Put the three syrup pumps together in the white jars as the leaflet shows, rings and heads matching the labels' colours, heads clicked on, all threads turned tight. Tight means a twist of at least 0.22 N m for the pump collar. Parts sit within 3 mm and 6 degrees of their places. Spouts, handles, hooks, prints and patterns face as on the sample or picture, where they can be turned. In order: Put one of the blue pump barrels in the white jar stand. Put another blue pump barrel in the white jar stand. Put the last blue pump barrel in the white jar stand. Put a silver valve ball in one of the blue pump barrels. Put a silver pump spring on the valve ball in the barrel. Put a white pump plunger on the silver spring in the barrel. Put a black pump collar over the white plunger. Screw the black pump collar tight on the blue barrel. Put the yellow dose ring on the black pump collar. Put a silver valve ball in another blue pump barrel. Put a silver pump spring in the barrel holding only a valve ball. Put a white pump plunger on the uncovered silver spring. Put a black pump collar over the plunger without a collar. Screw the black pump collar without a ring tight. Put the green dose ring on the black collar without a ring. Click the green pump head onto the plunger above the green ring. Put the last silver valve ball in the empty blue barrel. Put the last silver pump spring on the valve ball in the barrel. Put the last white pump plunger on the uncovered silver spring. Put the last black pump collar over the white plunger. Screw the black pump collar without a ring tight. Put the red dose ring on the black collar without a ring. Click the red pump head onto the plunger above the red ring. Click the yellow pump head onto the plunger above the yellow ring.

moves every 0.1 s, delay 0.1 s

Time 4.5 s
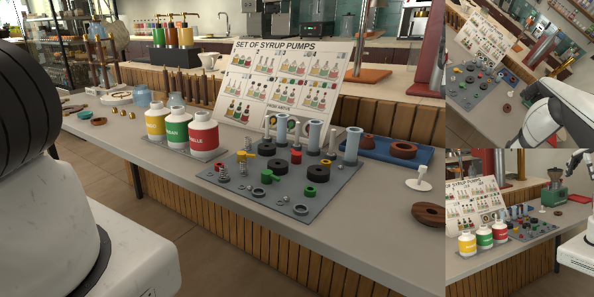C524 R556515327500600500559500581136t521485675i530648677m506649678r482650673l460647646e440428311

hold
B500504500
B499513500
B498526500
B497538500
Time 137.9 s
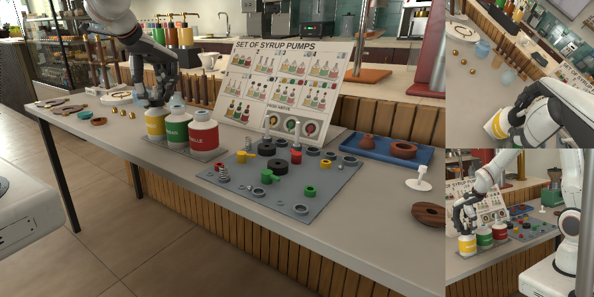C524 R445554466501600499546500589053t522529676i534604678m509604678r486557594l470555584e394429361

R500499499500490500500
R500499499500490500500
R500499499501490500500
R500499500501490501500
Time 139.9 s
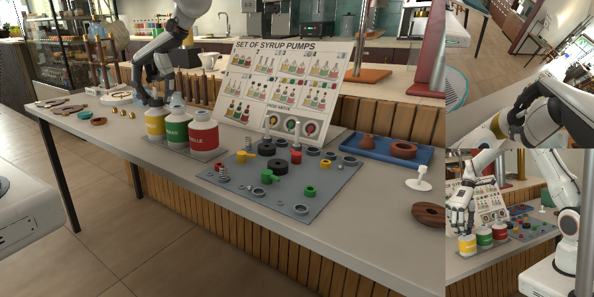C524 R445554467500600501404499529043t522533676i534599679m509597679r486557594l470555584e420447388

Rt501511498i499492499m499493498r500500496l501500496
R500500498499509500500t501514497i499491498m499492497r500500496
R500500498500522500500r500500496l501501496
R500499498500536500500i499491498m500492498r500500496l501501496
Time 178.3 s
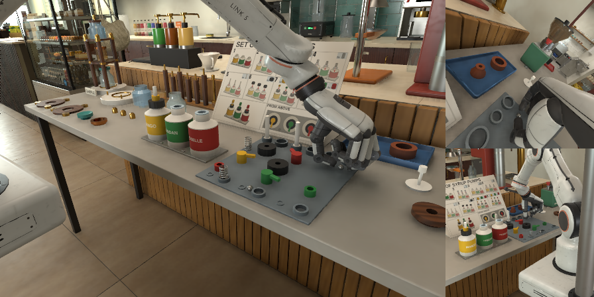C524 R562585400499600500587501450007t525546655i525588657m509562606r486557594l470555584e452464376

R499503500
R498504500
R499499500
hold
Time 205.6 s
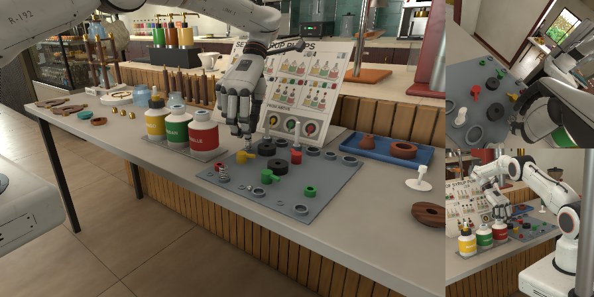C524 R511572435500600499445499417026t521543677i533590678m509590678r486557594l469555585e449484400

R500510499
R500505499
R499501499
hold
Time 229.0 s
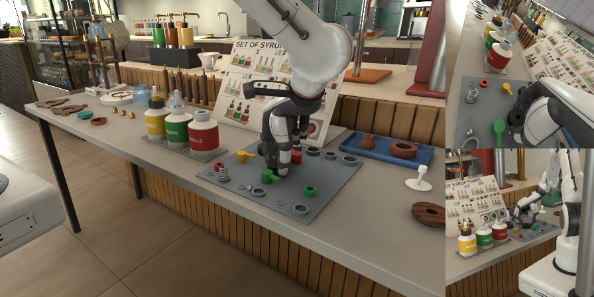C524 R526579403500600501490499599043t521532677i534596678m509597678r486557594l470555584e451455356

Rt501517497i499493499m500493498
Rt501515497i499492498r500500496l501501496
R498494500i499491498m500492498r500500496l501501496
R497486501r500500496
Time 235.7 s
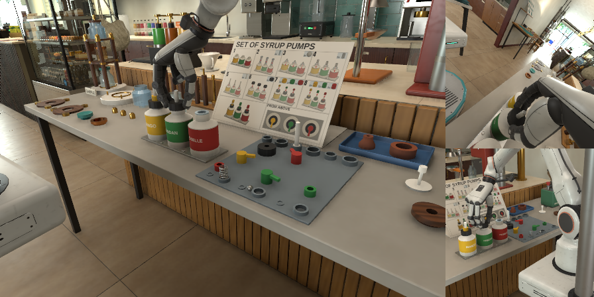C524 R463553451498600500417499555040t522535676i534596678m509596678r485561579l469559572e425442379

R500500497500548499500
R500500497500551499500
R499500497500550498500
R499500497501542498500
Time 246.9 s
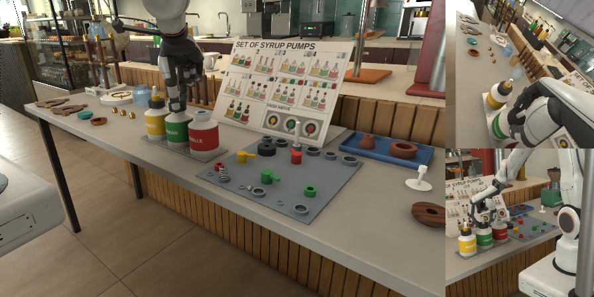C524 R463554450499600499500501600040t521536676i534597678m509597678r486559581l469558574e405430362

R498500498500524499500
R498499498500516498500
R498499498500511499500
R499500499500510499500
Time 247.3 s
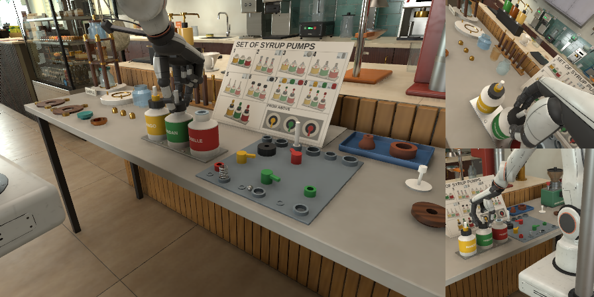C524 R463554450499600500536500593040t521536676i534598678m509597678r485560580l469559572e399428358

R499500498500510499500
R498499498500509500500
R499500498499509500500
R499500499499509500500
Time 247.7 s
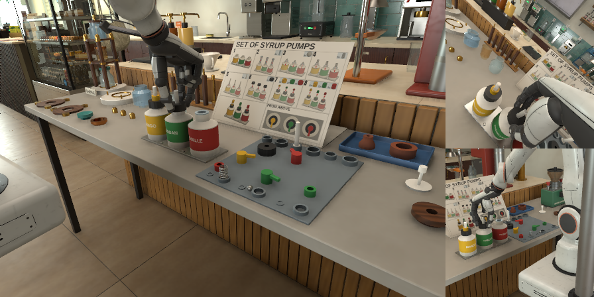C524 R463554450499600500547500588040t521536676i534598678m509597678r485560580l469559572e396428357

R498500499500509500500
R498500498500509499500
R498500498500509499500
R498500499500509500500
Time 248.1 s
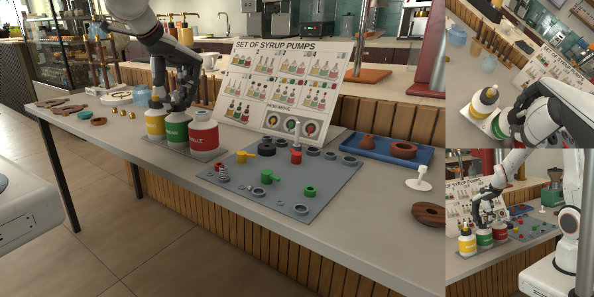C524 R463554450500600500559500581040t521536676i534598678m509597678r485560580l469559572e395428357

R499500499500510500500
R498500499500510500500
R498499499500510500500t504514497i498491498r500501499
R499500499499510500500
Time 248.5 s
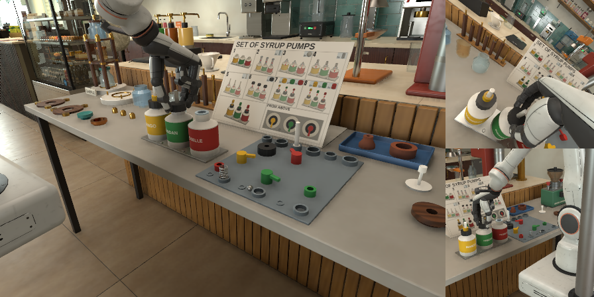C524 R463554450500600500571500570039t521536676i534598678m509597678r485560580l469559572e394427356

R499499499499511500500
R498499499500511500500
R498500499500510500500
R498499499500510500500
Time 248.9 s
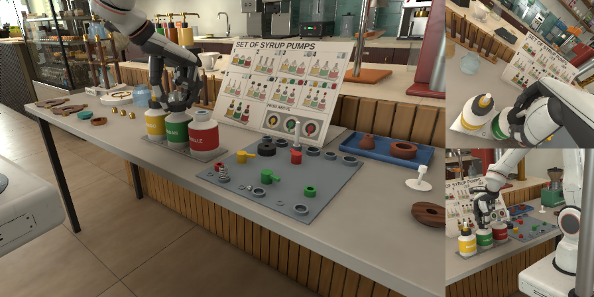C524 R463554450500600500581500559040t522536676i534598678m509597678r486561579l469559572e394427357

R498499500500510500500
R499500500500512500500
R499500500499524500500
R499499500499539500500
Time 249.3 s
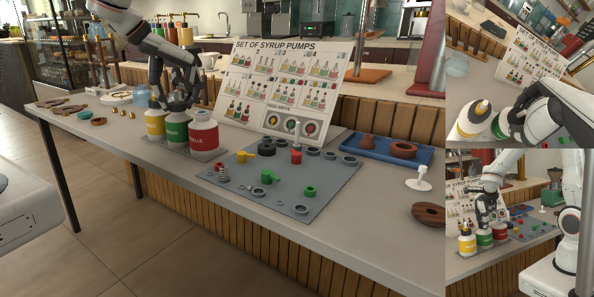C524 R463554450499600500591501541040t523536676i534598678m509597678r486561579l469559572e394428359

R499499501500546499500
R499500501500549499500t500514497m500493498
R499499501499551500500
R500499502499552501500
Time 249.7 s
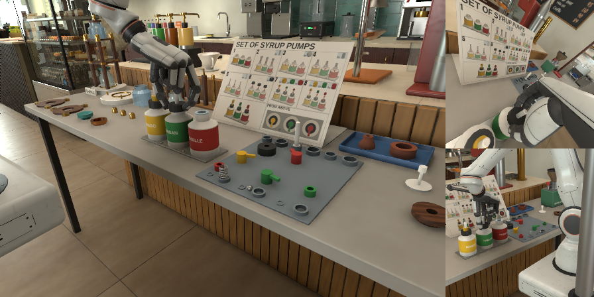C524 R463554450500600501598500482040t523536677i534597678m509596678r486561579l469559572e397431372

R500500501499552501500
R500500501499552500500
R500500501500552500500
R501500500500552501500
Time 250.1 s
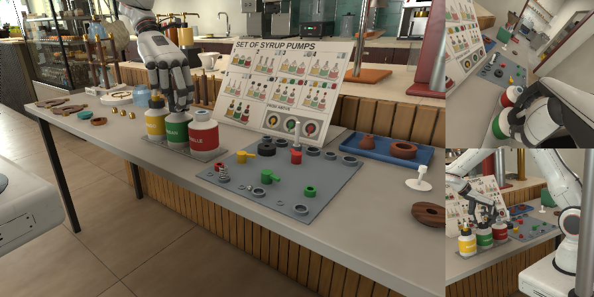C524 R463554451501600500557500418040t521536676i534597678m509597678r486561579l469559572e405441391

R501500500500553501500
R501500500500552501500
R501500499501552501500
R501500499501552501500t503514497
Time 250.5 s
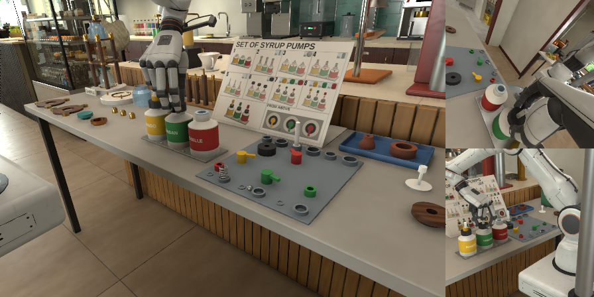C524 R463554451501600499480499402040t521536676i534597678m509597678r486561579l469559572e417453401

R501500499501546501500t501507499i499496499m500497499
R501499499501538501500t499500500i500501500m500501500
R501499499501525501500t500499500m500501500
Rt500498500i500501500m500501500
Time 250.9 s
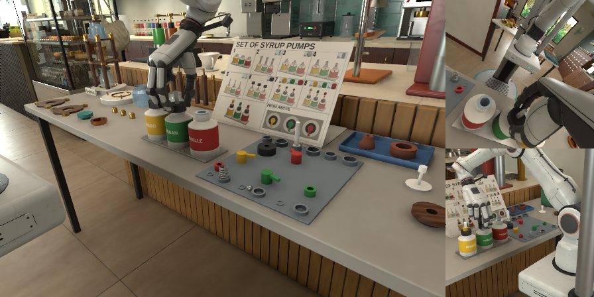C524 R463554451500600498423499437041t521535677i534598678m509598678r486561579l469559572e426456399

R500499499501502500500t501498500i500502500m500502500
Rt500497500i500503500m500503500
R500500499501492500500t500496500i500505500m500505500r500499502l500500503
R499500499501479500500i500503500m500503500r500497509l501497507
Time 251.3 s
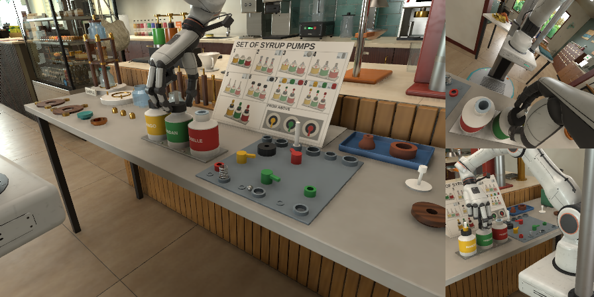C524 R463554451500600499418499443048t521532677i534602678m509601678r486561579l469559572e428456398

R498499500500465500500r500498506l501498505
R498499500500455500500r500499504l501498507
R499499500499450499500t501499500r500498505l501499506
R499498499499447499500l501498504
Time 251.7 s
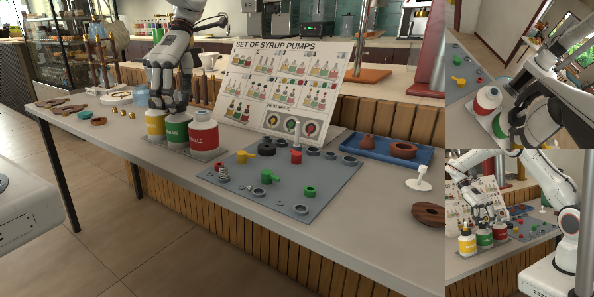C524 R463555451499600501461500408053t521530677i534604678m509604678r486558587l469556581e422455401

R499498499499447499500r500499504l501500502
R499498499499447499500r500500503l501500501
R499498499500448499500r500501502
R498498499500448499500r500501502
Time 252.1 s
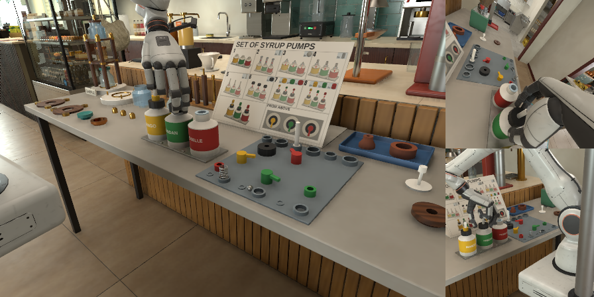C524 R463555451499600500538500408053t521529677i534604678m509604678r486556593l470556584e410446396

R499498498500448499500
R499498498500448499500
R499498498500449499500
R499498498501450499500
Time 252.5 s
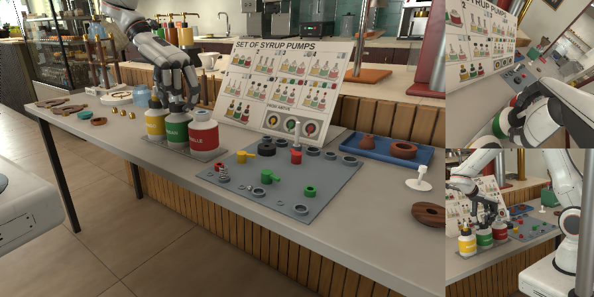C524 R463555451499600499593500463053t521529677i534604678m509604678r486557594l470556585e400434380

R499499498501450500500
R499499498501451500500
R499498498502459500500
R500497498502474500500
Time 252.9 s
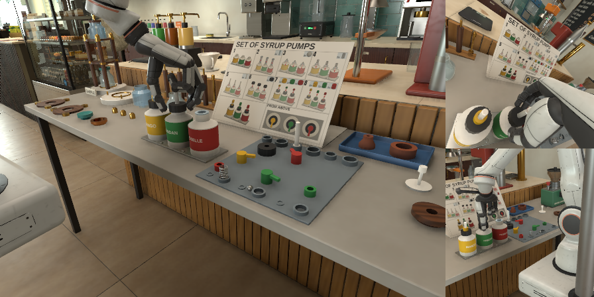C524 R463555450499600498594501535053t521529677i534604678m509604678r486557594l470556585e395429363

R501498499502486499500
R500499499501490500500
R500499499501491500500
R501498499501491500500
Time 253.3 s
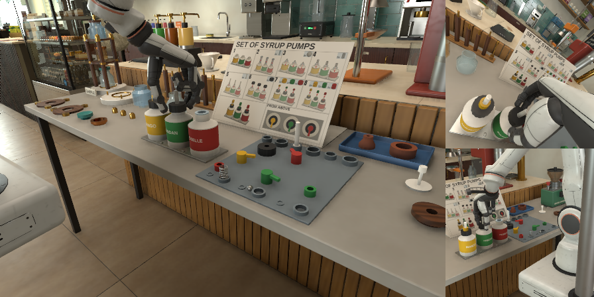C524 R462555450500600499584501555053t521529677i534604678m509604678r486557594l470556585e394428358

R500499498500490500500
R500499499500490500500
R500500499500491500500
R500500499500491501500
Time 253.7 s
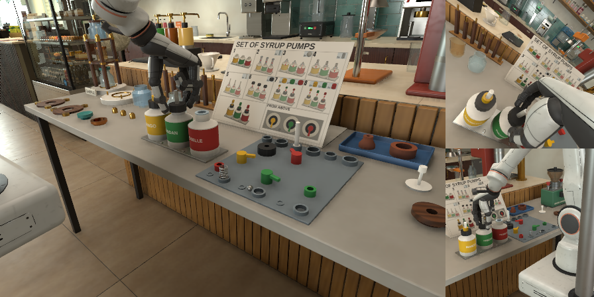C524 R463554450500600499573500568053t522529677i534604678m509604678r486557594l470556585e394427357

R500500499501490501500
R500499499501490500500
R500499499500491500500
R500499499500491500500
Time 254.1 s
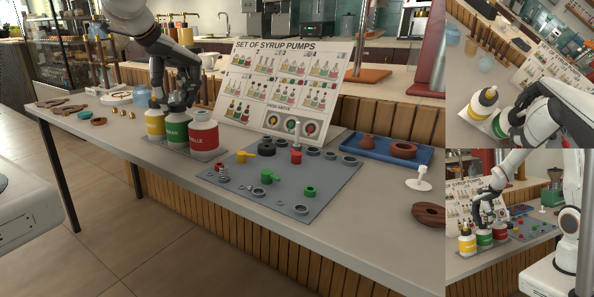C524 R463554450500600500563500578053t522529677i534604678m509604678r486557594l470556585e395427357

R500500499500491500500
R500500499500491500500
R500499500501491500500
R500499500501491500500
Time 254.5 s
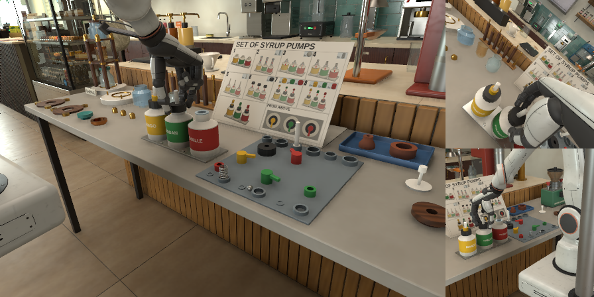C524 R463555450500600499551501586053t522529677i534604678m509604678r486557594l470556585e396428357

R500499499500491500500
R500499499500491500500
R500499499500491501500
R500499499500491501500
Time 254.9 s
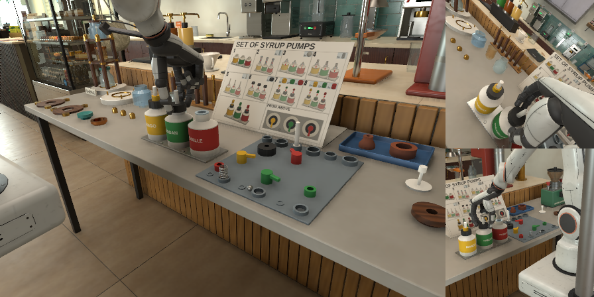C524 R463554450500600500539500592053t522529677i534604678m509604678r486557594l470556585e397428358

R500499500500488500500
R500499500501481500500
R500500499501474500500
R501500499500470500500
